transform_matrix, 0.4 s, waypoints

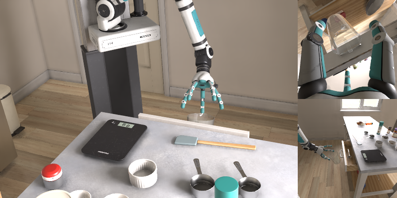R 595 224 79, 68 -40 -62, 54 -30 79, 158, tips 0 -90 147, 86 -28 147, 53 73 147, -53 73 147, -86 -28 147. Camera 1966 -476 1004, -82 27 -50, 36 93 -8
matrix: 0.498 0.542 0.677 0.595 0.867 -0.298 -0.400 0.224 -0.015 0.786 -0.618 0.079; gripper: 0.158; thumb: 0.000 -0.090 0.147; index: 0.086 -0.028 0.147; middle: 0.053 0.073 0.147; ring: -0.053 0.073 0.147; little: -0.086 -0.028 0.147

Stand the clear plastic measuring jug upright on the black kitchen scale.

matrix: 0.529 0.480 0.700 0.601 0.845 -0.229 -0.483 0.221 -0.071 0.847 -0.527 0.050; index: 0.085 -0.028 0.147; little: -0.085 -0.028 0.147
